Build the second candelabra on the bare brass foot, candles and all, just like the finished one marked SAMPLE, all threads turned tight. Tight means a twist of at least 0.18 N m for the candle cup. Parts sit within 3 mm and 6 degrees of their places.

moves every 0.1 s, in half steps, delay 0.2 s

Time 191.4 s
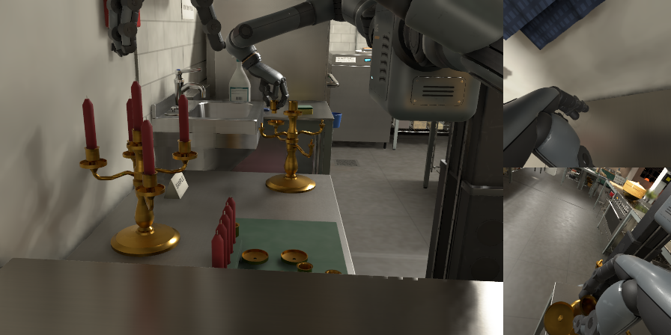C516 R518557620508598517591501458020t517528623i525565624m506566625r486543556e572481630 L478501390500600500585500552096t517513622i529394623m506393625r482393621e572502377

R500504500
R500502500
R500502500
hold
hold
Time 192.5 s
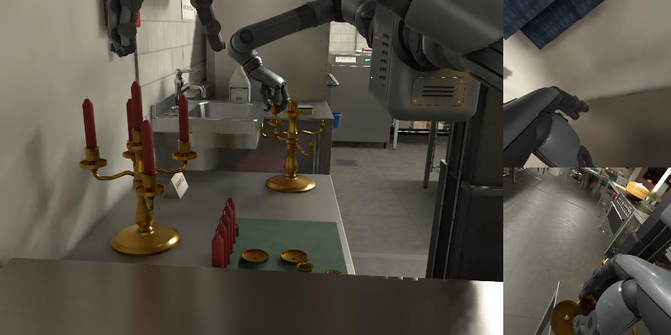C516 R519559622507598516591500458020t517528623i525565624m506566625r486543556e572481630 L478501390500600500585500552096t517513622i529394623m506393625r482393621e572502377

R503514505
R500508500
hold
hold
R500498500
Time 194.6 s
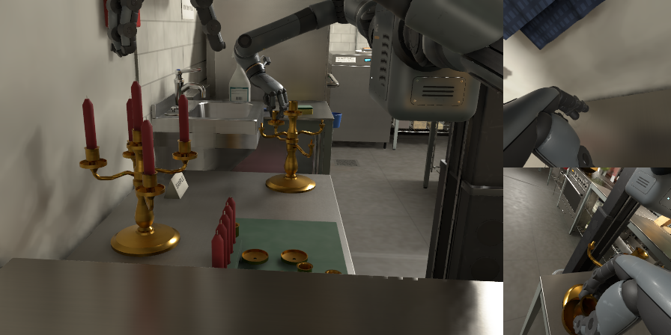C516 R520566625513599507552499415020t516528623i525564624m506566625r486543556e577481631 L478501390500600500585500552096t517513622i529394623m506393625r482393621e572502377

R502502504500602500500
R502502504501602502500
R502502504501600502500e571466483
R502502504500600500500
R502502504498602501500t502513497m500492497
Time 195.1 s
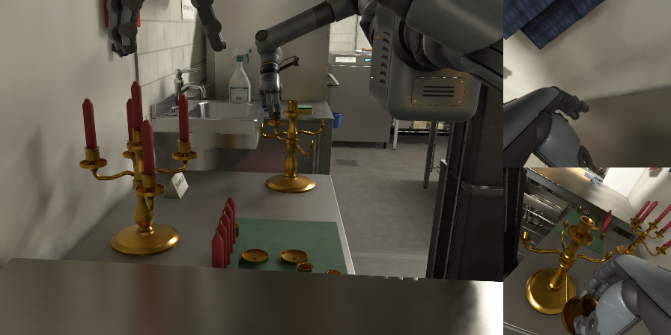C516 R521566624514599494461500408020t516529623i525565624m506566625r486543556e594473628 L478501390500600500585500552096t517513622i529394623m506393625r482393621e572502377

R503504503501598502500
R503502503501590502500
R503502501501572502500
R501502502500552500500
R501502502500528500500
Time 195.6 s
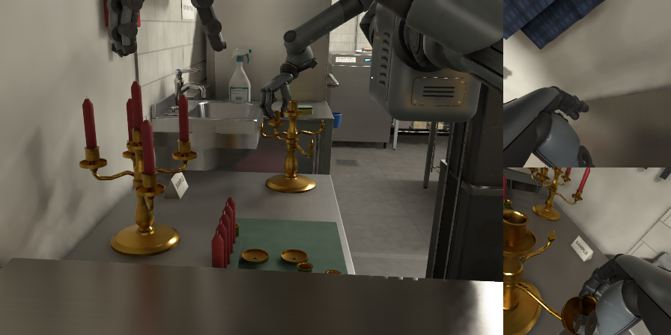C516 R521566624503599485404499473020t517529623i525565624m506566624r486543556e608463620 L478502389500600500585500552096t517513622i529394623m506393625r482393621e572502377

hold
hold
Rt501510498i500495499m500494498
R501502502502494499500t500503499i500498499m500498499
R501502502502474499500t500499500i500501500m500501500
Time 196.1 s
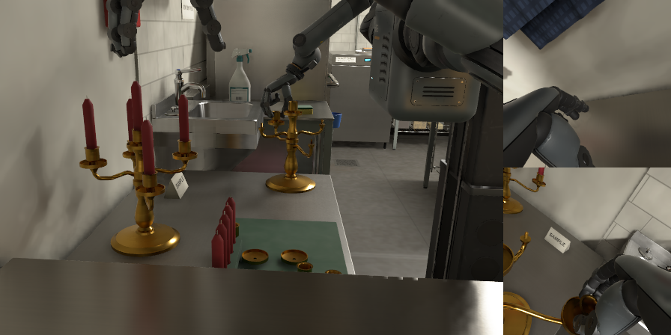C516 R521566624500599484400499491020t517529623i525565624m506566624r486543556e608460618 L478502390500600500585500552096t517513622i529394623m506393625r482393621e572502377

R499504503500452500500t500499500i500501500m500501500
R499502503500428500500t500498500i500501500m500502500
R499500503500410500500t500498500i500502500m500503500
R498500501499402498500t500496500i500503500m500504500
R497500499499398498500
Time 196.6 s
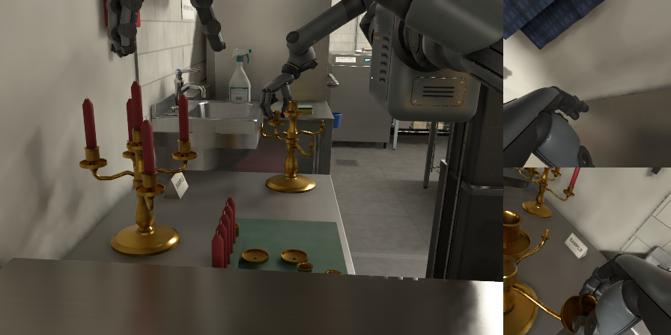C516 R521566625506599487413499451025t518527623i526569624m506569625r486543556e604469624 L478501390500600500585500552096t517513622i529394623m506393625r482393621e572502377

R497498497500398500500t500498500m500501500
R497498497502398499500t500499500m500501500r500499503
R497500499502398499500t499499500r500498506
R497500499501396497500t499498500r500497507
R497498497501398497500i500501500r500499506
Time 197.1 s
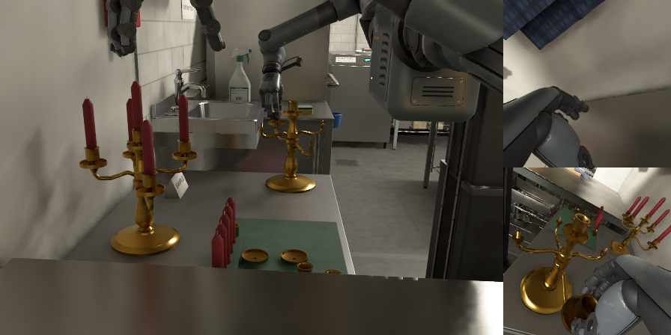C516 R520566625513599498490499401032t518523623i526571624m506572625r487542558e585478630 L478501390500600500585500552096t517513622i529394623m506393625r482393621e572502377

R497498497502398499500r500500504
R498498496502396499500
R501500497502398499500r500500502e470506496
R501500497503402501500
R498498496503410501500
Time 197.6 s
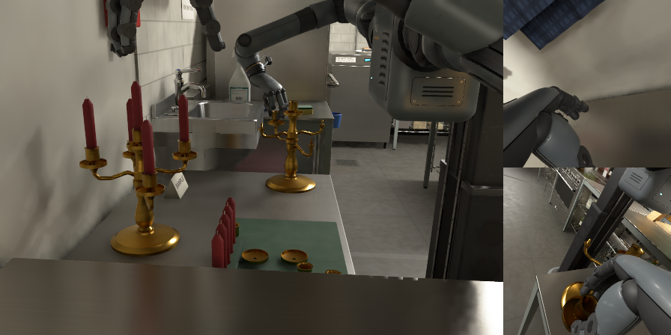C516 R520565625509599510576499435034t517522623i526572624m506572625r487541566e573482630 L478502390500600500585500552096t517513622i529394623m506393625r482393621e572502377

R499500498502428499500
R501500497502446499500
R502500499500470500500
R500500500
hold
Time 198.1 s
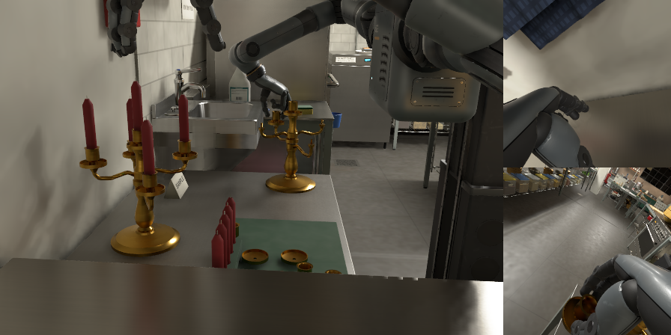C516 R520565624501599515600500494034t517522623i526572624m506572625r487540567e572482630 L478501390500600500585500552096t517513622i529394623m506393625r482393621e572502377

hold
R502500499t500504501i500496501m500495500
R506498499t500510501i499490501
Ri500495500m500495500
Rt500505500i499494500m500495500
Rt500500499i500497499m500495500
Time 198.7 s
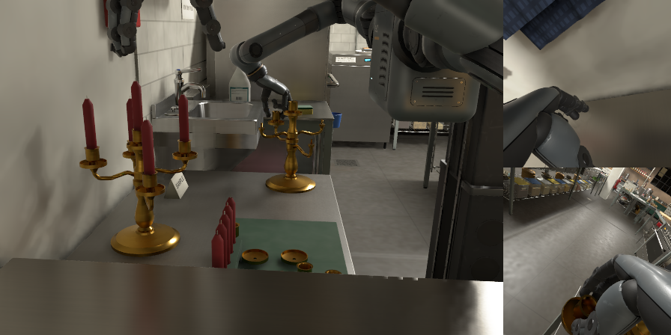C516 R520565624500599515600500498026t517525624i525568625m506569625r487540567e573482630 L478501390500600500585500552096t517513622i529394623m506393625r482393621e572502377

R502500499500504500500t501509498i499494499m500498499r500500499
R500500500500524500500t502516496i499492498m500496498r500500497
R498500501500548500500t502521494i499491497m500495497
R500500500500572500500m500494497r500500497
R500500500500588500500t502518495r500500497
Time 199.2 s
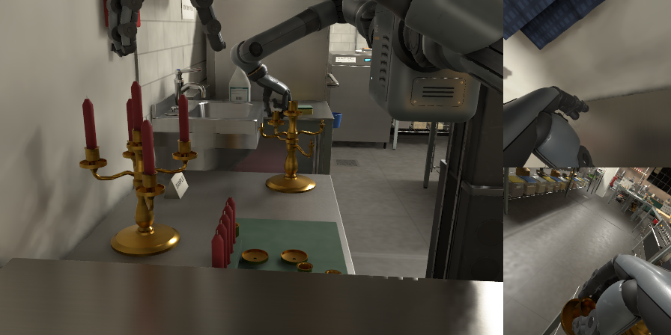C516 R520565624502599514599500485021t516527624i525564625m506566625r487540565e572482630 L478501390500600500585500552096t517513622i529394623m506393625r482393621e572502377

R502500499500596500500r500500497
R502500499500600500500r500500497
R500500500498600501500
R500500500499602503500r500501497
R500500500501600502500
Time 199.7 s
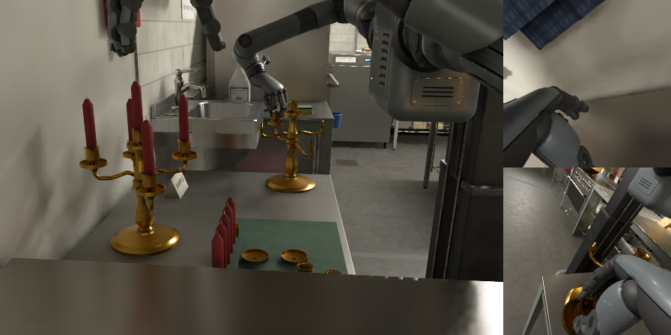C516 R521565625513599508553500415020t516528624i525564625m506566624r487541560e578481631 L478501390500600500585500552096t517513622i529394623m506393625r482393621e572502377

R500500500500602500500
R501500502498602501500r500501498
R501500502499602503500
R501500502501600502500e573466477
R501500502500600500500
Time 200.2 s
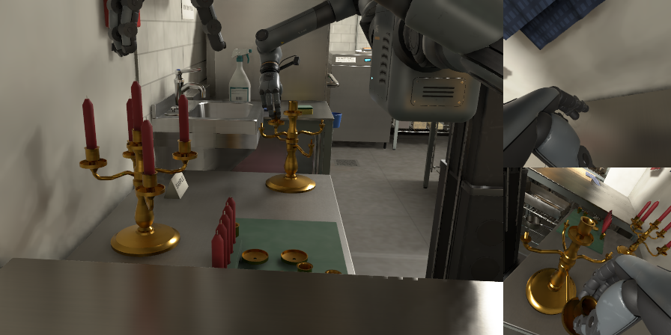C516 R521565624514599495469500405020t516528624i525564625m506566624r487542558e590475629 L478501390500600500585500552096t517513622i529394623m506393625r482393621e572502377

R501500502499596503500
R501500502501588502500
R499500503501572502500
R499500503501554502500
R499500503500530500500
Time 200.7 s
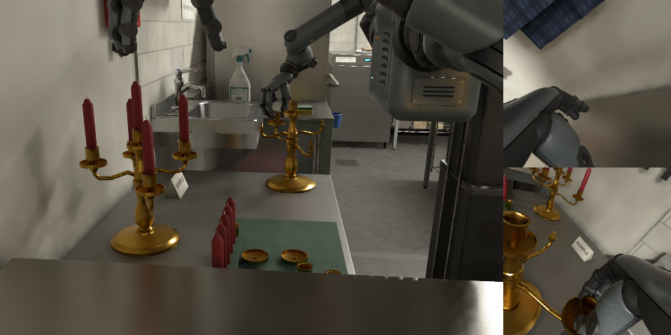C516 R521565624504599486404500472020t516529624i525564625m506567624r486542556e608463620 L478501390500600500585500552096t517513622i529394623m506393625r482393621e572502377

Rt503514496r500501500
Rt503512497i499493498m500495498
Rt503514496i499492498m500494498
Rt502511497i499494498m500496498
Rt500504499i500498499m500499499
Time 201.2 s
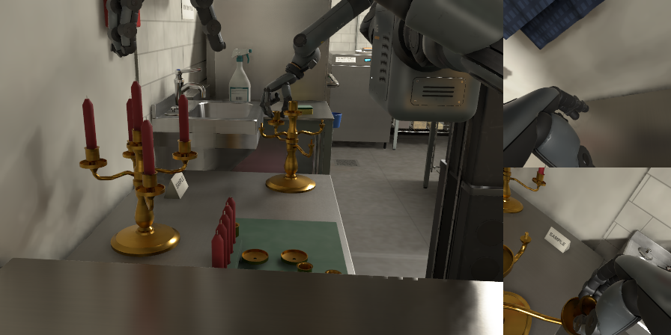C516 R521565624501599485400500491021t517528624i525565625m506566624r486543556e608460618 L478501390500600500585500552096t517513622i529394623m506393625r482393621e572502377

R499500503500494500500t499499500i500501500m500501500
R499500503500474500500t499499500m500501500
R499500503500452500500t500498500i500501500m500502500
R498500501500428500500t500498500i500502500m500503500
R499500498500412500500t500494500i501506500m500506501r500499501
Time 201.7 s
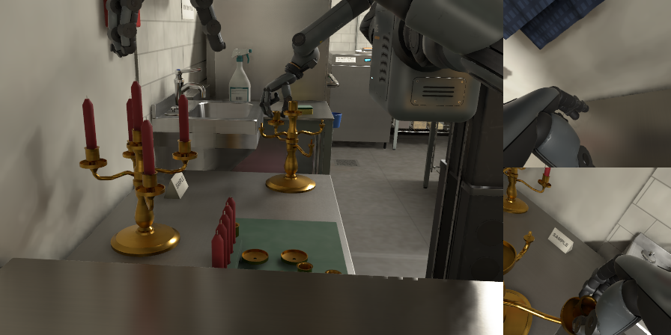C516 R521565624503599486402500478024t516526624i525567625m506568624r486543556e608464621 L478502390500600500585500552096t517513622i529394623m506393625r482393621e572502377

R499500498500402500500t500495500m500504501r500498505
R497500499499398498500m500501501r500497506
R497500499499398498500t500499500i500501500m500499500r500498507
R499500498499396498500r500499505
R499502498499398498500i500499500r500500504
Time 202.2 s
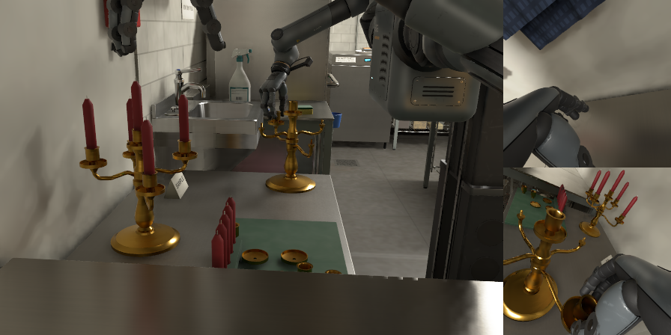C516 R521565625512599493453499412035t516521624i526573625m506573625r487540562e593474629 L478501390500600500585500552096t517513622i529394623m506393625r482393621e572502377

R499502498502396499500
R499500498502396499500
R500500496501398497500
R500500496502398499500
R499500498502398499500
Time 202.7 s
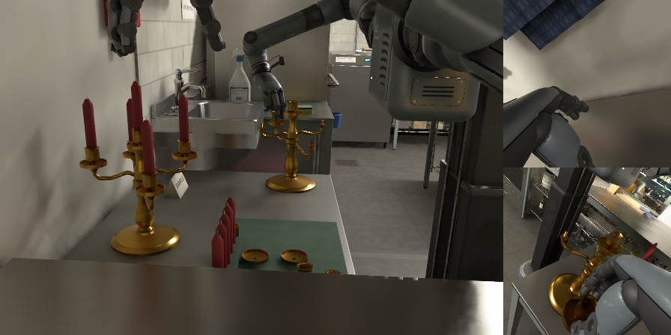C516 R520565625512599505537500407035t516521624i526572625m506572625r487540567e579480631 L478501390500600500585500552096t517513622i529394623m506393625r482393621e572502377

R499500498502400499500e479502497
R501500497502408499500
R501498497502426499500
R502500499502446499500
R500500500500470500500
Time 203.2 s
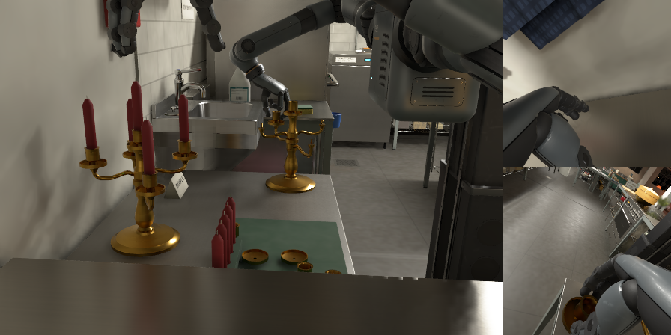C516 R520565625502599514598501479035t516521624i526572625m506572625r487540567e572482630 L478502390500600500585500552096t517513622i529394623m506393625r482393621e572502377

hold
hold
hold
R503500497t500504500i500496500m500497500
Rt500506500i499493500m500495500
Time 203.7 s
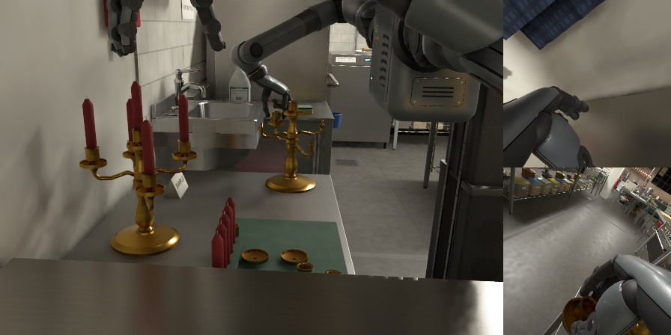C516 R520565625500599515600501498035t516521624i526572625m506572625r487540567e573482630 L478501390500600500585500552096t517513622i529394623m506393625r482393621e572502377

R504500498t500506500m500495500
Rt500505500i499494500m500495500
Rt500500499m500495500
R500500500500504500500t501506498i500497499m500499499
R500500500500524500500t501511497i500495498m500497498r500500497
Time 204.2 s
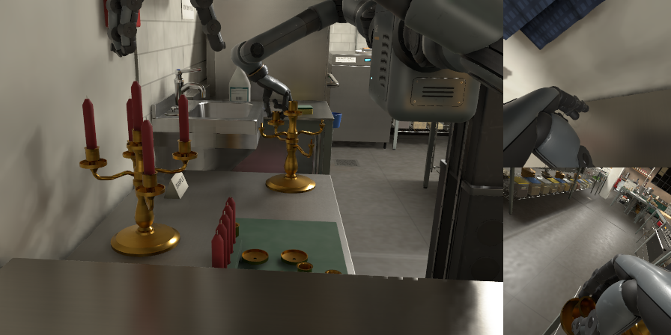C516 R521565624500599515600501498023t516525624i525565625m506566625r487540567e573482630 L478501390500600500585500552096t517513622i529394623m506393625r482393621e572502377

R500500500500548500500t501513497i500495498
R500500500500572500500m500496499r500500497
R500500500500588500500t502512498i500495499r500500497
R501500502500596500500i500494499r500500497
R501500502500602500500t503513497i499493498m500495498r500500497
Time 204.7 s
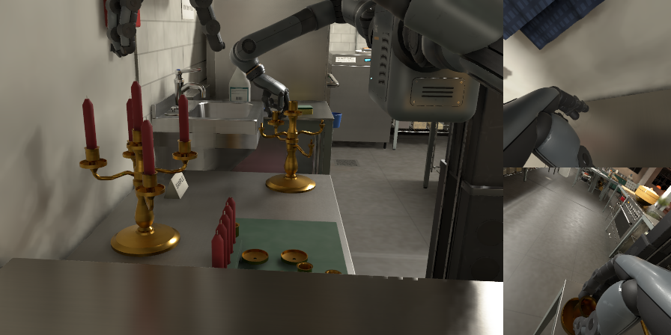C516 R520566624506599514590501457021t516527623i525564625m506565624r487540563e573482630 L478502390500600500585500552096t517513622i529394623m506393625r482393621e572502377

R501500502498604501500t503515496i499492498m500494498r500500497
R501500502499602503500t503516496
R501500502501600502500r500501498
R503500501501602502500i499492497r500501498
R503500501501604502500
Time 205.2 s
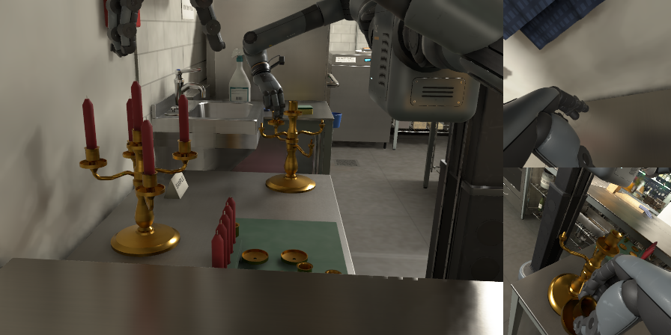C516 R520565624515599502508501400020t516528623i525564625m506565624r487540559e583478630 L478501390500600500585500552096t517513622i529394623m506393625r482393621e572502377

R503500501498602501500
R503500501499602503500t504515496r500501499e576470478
R503500501501602502500
R503500501501596502500
R503500501501588502500
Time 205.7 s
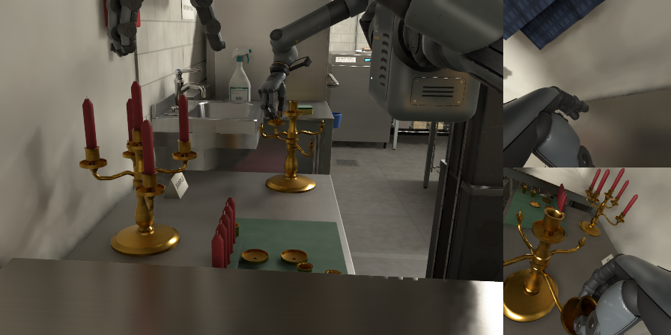C516 R520565624510599489422500437020t516528623i525564625m506565624r487542557e602470625 L478501390500600500585500552096t517513622i529394623m506393625r482393621e572502377

R503500501501574502500
R502500499501554502500
R502500499500528500500
R502500499500508500500
Rt502509498i499493498m500496498r500501500
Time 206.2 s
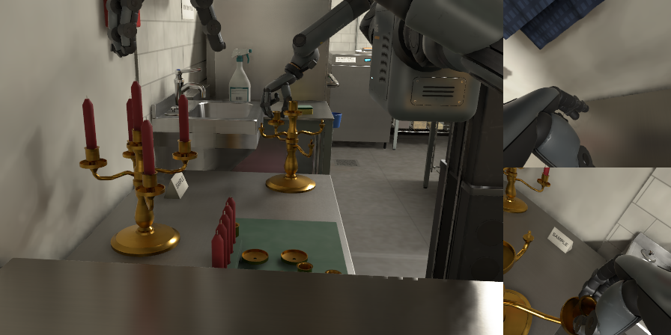C516 R520566624501599485400500491020t516528623i525565625m506565624r487542556e609461618 L478502390500600500585500552096t517513622i529394623m506393625r482393621e572502377

hold
Rt502507499i500495499m500497499
Rt501503500i500498500m500499500
R500500500500496500500t500500499i500501500m500500501r500499500
R500500500500476500500t500499500m500501500
R500500500500452500500t500498500i500502500m500502500
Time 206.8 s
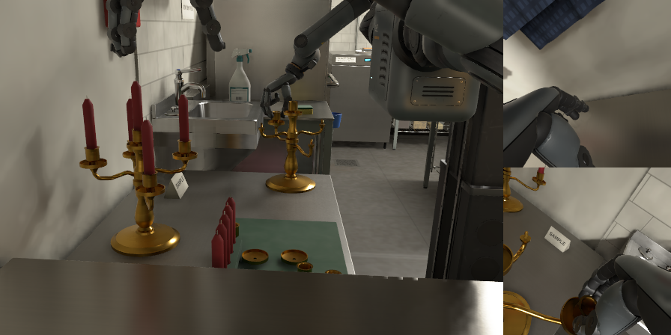C516 R521565624501599485400500491022t516527624i525565625m506566624r486543556e609461618 L478501390500600500585500552096t517513622i529394623m506393625r482393621e572502377

R500500500500428500500t500498500i500502500m500502500
R500500500500412500500t500495500i501506500m500505500r500500502
R497500499499402498500t500496500i500505500r500499505
R497500499499398498500r500499505
R497500499500396500500r500499506
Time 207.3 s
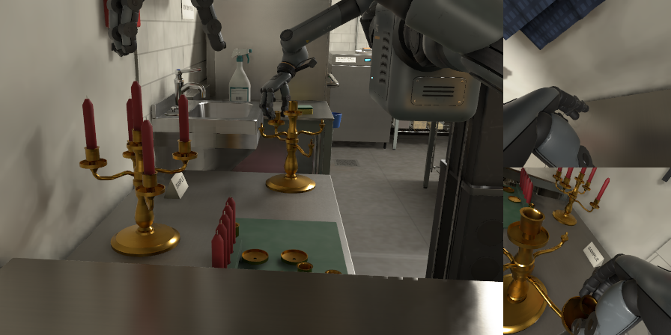C516 R521565624510599490429500429033t516522624i526572625m506571625r487542559e601471626 L478501390500600500585500552096t517513622i529394623m506393625r482393621e572502377

R499500498502398499500r500499505
R500500500501398497500r500499504
R500500500501398497500
R499500498502396499500r500500501
R499500498502398499500
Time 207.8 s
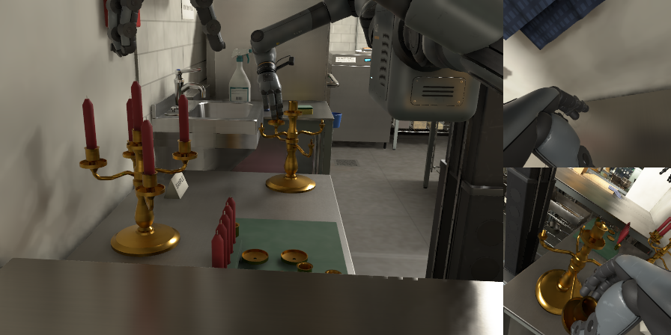C516 R521565624514599501509500400035t516521624i526572625m506572625r487540566e585477630 L478501390500600500585500552096t517513622i529394623m506393625r482393621e572502377

R500500500502398499500
R500500500502398499500
R501502497502404499500
R501502497502410499500
R500500500502426499500
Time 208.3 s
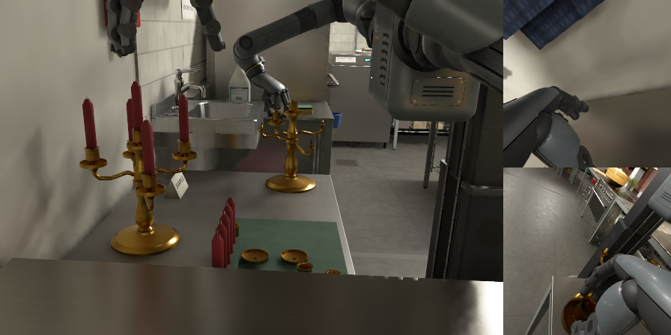C516 R521565625506599512586501450035t516521624i526572625m506572625r487540566e574481630 L478502390500600500585500552096t517513622i529394623m506393625r482393621e572502377

R500500500502446499500
R500500500502472499500
hold
hold
Rt500503500i500495500m500497500
